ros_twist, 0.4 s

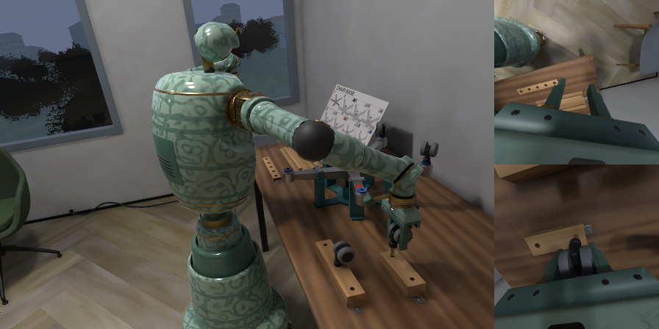R 245 -625 97, -3 1 -100, 44 90 0, 47. L 444 436 302, 1 0 -100, 82 57 1, 42. Base. Camera -489 -1058 737, 49 77 -41, 81 -58 -13

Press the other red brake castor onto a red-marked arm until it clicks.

right_twist: {linear: {x: 0.001, y: 0.000, z: 0.015}, angular: {x: 0.00, y: 0.00, z: 0.00}}
right_gripper: {position: 0.037}
left_twist: {linear: {x: 0.000, y: 0.000, z: 0.000}, angular: {x: 0.00, y: 0.00, z: 0.00}}
left_gripper: {position: 0.042}
cmd_vel: {linear: {x: 0.000, y: 0.000}, angular: {z: 0.000}}
